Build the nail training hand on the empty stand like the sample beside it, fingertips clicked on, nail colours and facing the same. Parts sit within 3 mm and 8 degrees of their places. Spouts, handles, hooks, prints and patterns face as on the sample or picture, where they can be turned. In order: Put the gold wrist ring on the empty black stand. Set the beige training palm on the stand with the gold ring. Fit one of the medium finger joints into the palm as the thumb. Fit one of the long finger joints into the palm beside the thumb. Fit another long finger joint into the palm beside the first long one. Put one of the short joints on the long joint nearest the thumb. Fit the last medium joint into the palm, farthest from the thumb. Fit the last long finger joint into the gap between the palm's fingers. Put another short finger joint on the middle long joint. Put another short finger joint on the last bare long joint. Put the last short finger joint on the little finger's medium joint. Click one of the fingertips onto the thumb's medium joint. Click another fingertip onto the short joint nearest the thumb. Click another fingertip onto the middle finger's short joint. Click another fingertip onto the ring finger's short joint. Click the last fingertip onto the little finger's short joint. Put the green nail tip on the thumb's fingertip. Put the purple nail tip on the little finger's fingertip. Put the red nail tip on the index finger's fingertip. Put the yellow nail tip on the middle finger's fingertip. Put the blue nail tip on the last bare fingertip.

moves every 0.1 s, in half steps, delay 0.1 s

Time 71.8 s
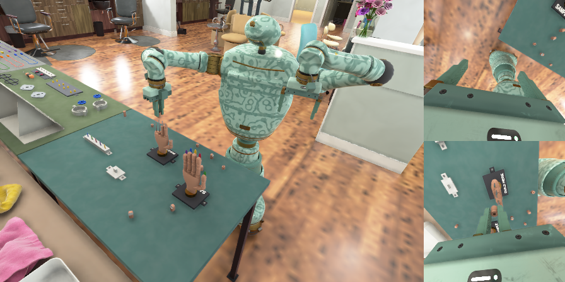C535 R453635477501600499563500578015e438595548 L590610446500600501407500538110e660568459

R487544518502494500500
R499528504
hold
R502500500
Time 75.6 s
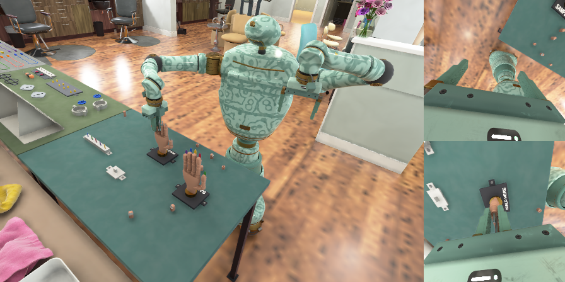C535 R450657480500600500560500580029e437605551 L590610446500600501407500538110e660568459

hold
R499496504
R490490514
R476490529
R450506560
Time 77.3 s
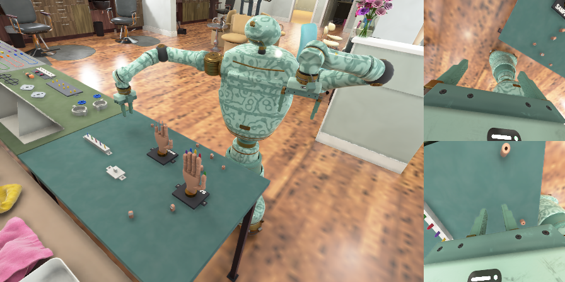C535 R395676545500600500561500580032e442603597 L590610446500600501407500538110e660568459

R441522605e508502525
R463512586
R484504558
R495500530
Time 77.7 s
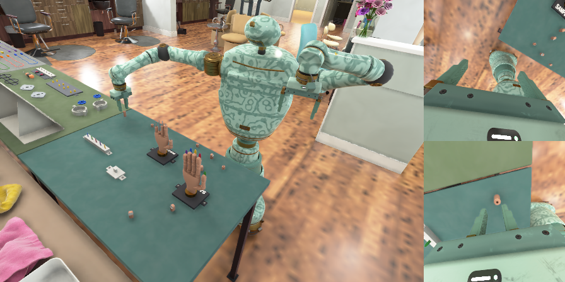C535 R386679563500600500561500580032e444603601 L590610446500600500407500538110e660568459

hold
R500500500500502500500
hold
R502504500500500500500
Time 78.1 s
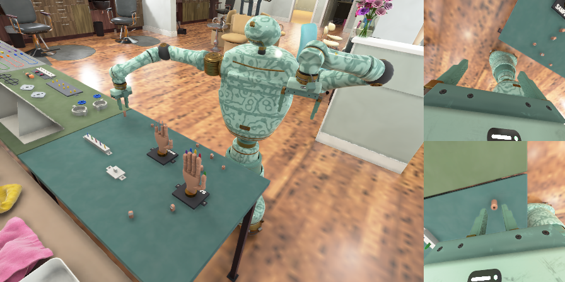C535 R386679564500600500561500579032e444603602 L590610446500600501407500538110e660568459

R502520500
R500536498
R499544498
R500542498
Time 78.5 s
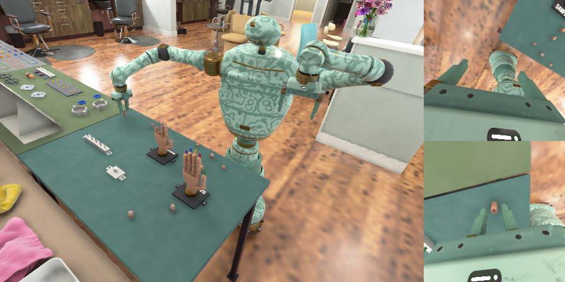C535 R386685564500600500561500579032e443604600 L590610446500600501407500538110e660568459

R502524500
hold
hold
R500500500500500500480
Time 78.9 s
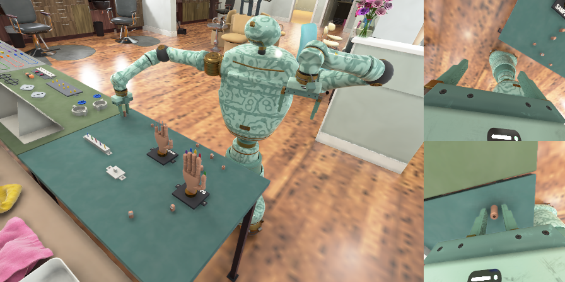C535 R386688564500600500561500579032e443605599 L590610446500600501407500538110e660568459

hold
hold
hold
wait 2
R506482491
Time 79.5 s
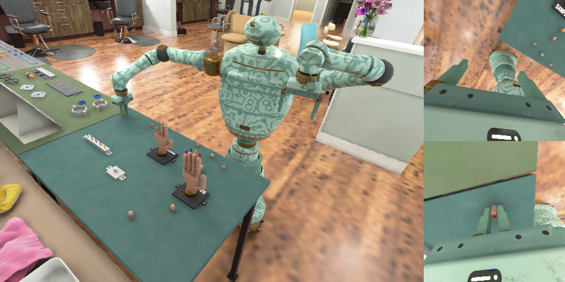C535 R386689564500600500561500579015e443605599 L590610446500600501407500538110e660568459

R517466480
R540454452
R562450424
R572446406
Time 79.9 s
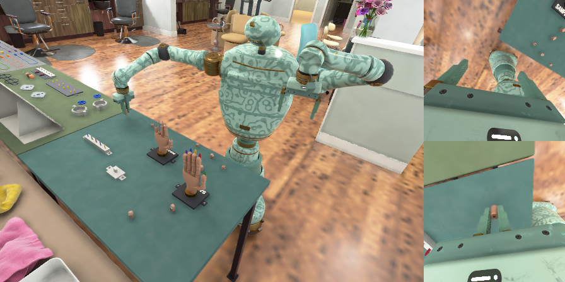C535 R394680554500600500561500579015e444603601 L590610446501600500407500538110e660568459

R575446403
R577446403
R579446404
R577444403
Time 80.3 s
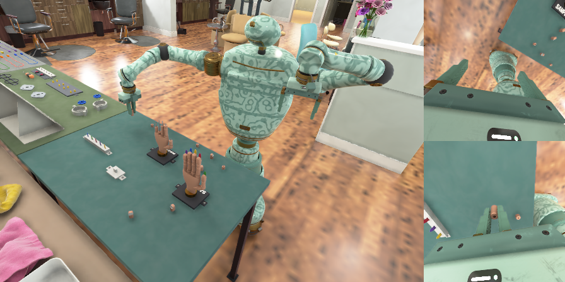C535 R410669534499600500561500579015e442603598 L590610446501600500407500538110e660568459

R577446403
R577446403
R577446403e477510424
R577446403e480502415
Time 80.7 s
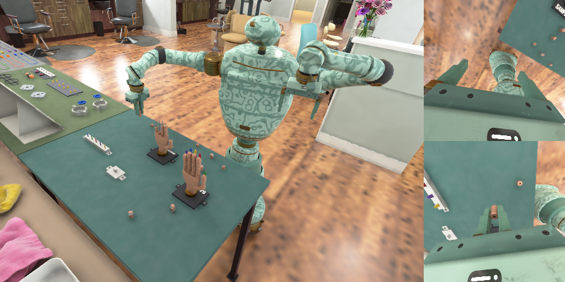C535 R425657513500600500561500579015e438605585 L590610446501600500407500538110e660568459

R577446403e485496410
R577444403e490490399
R577446405
R574446407
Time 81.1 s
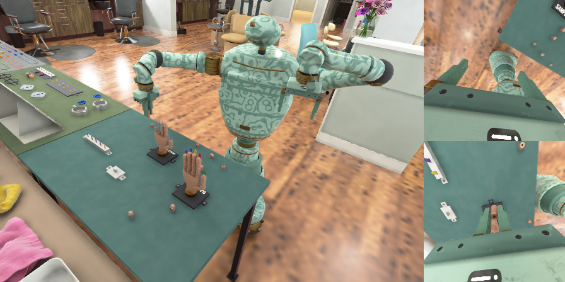C535 R442646493500600500561500579015e435603564 L590610446501600501407500538110e660568459

R571448412
R556460431500498500500
R538474456
R517488480498500500500
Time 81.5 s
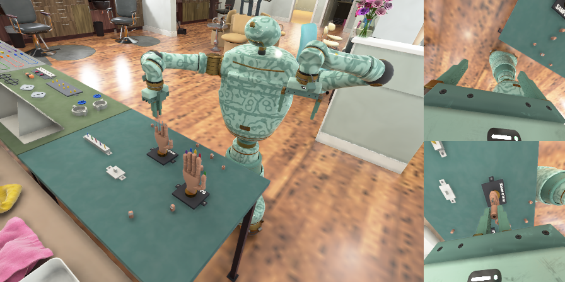C535 R454637478500600501560499580015e438598546 L590610446500600501407500538110e659568459

R505496495
hold
hold
R500500500
R500504500
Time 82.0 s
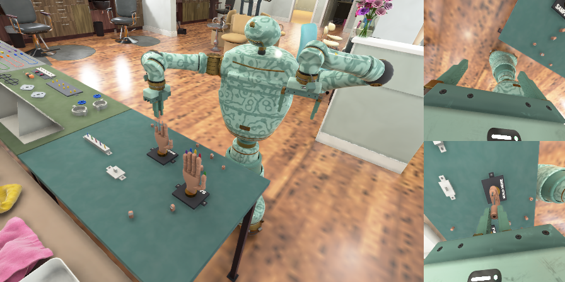C535 R454637477500600500560500580015e438598546 L590610446500600501407500538110e660568459

R500506502
R500508502
R500510502
R500510500
